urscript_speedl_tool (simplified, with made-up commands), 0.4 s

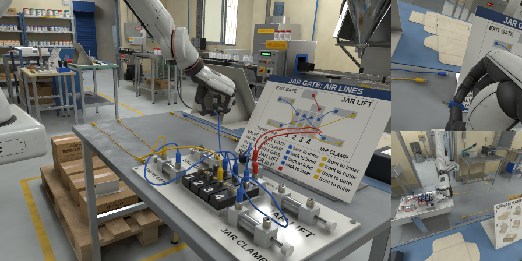R 70 255 1005, 1 96 26, 98 -6 21, 0, tips 25 52 154, 26 78 156, 9 63 90, -14 60 80, -31 59 73. Base. Camera 390, 1 29 96, 100 -2 0

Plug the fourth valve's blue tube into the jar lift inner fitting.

speedl(in_tool([-0.113, 0.006, -0.200, -0.06, -0.58, 0.14]), a=5)
rq_move(255)
set_thumb([0.003, 0.008, -0.005])
set_index([0.003, -0.008, -0.005])
set_middle([0.000, 0.002, -0.003])
set_ring([0.000, 0.000, 0.000])
set_little([0.000, 0.000, 0.000])
set_base([0.000, 0.000, 0.000])
